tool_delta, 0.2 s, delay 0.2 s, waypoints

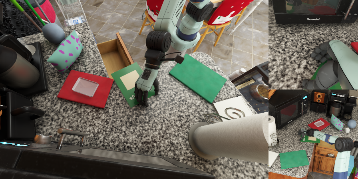R 91 503 178, 26 88 -39, -68 -12 -72, 60, tips 15 9 124, 21 84 126, 4 84 125, -13 85 122, -27 87 109. Camera 1457, 3 92 40, 100 -3 0

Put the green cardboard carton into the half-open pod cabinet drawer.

R498499500500499500499t500500501i500500500m500499500r500501500
